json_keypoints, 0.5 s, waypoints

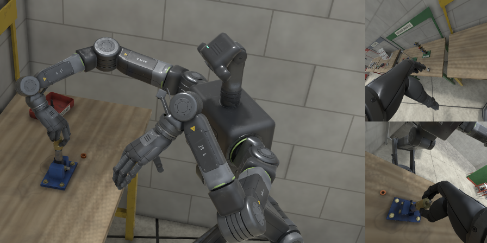R 481 -320 164, 1 -1 -100, -63 78 -1, 22, tips 15 28 124, 24 65 125, 6 65 125, -10 43 56, -22 42 50. L 418 244 458, 0 0 -100, -100 0 0, 96, tips 15 12 123, 21 -106 124, 4 -106 125, -13 -107 122, -28 -104 102. Base. Camera 852 1203 1381, -40 -71 -58, -90 43 10
{"right": {"points": [480.7, -319.4, 283.7, 494.6, -336.5, 163.9, 468.2, -304.0, 163.5], "thumb": [15.2, 27.9, 123.9], "index": [23.8, 64.9, 124.9], "middle": [5.9, 64.5, 124.7], "ring": [-9.9, 43.2, 55.5], "little": [-21.9, 41.9, 50.4]}, "left": {"points": [418.4, 244.5, 578.4, 359.9, 244.0, 458.6, 475.9, 244.1, 458.2], "thumb": [15.0, 12.0, 123.1], "index": [21.1, -105.6, 124.2], "middle": [4.0, -106.2, 125.3], "ring": [-12.5, -106.9, 121.5], "little": [-28.1, -104.4, 102.2]}, "base": [0.0, 0.0, 0.000]}

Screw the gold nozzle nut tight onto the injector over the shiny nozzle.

{"right": {"points": [480.8, -319.7, 283.4, 486.0, -332.0, 163.3, 476.6, -306.4, 163.4], "thumb": [16.2, 40.8, 120.4], "index": [22.5, 58.2, 123.0], "middle": [6.4, 58.2, 123.0], "ring": [-10.0, 43.5, 55.4], "little": [-21.2, 41.0, 50.9]}, "left": {"points": [419.0, 244.5, 578.1, 360.5, 243.9, 458.3, 476.5, 244.1, 457.8]}}
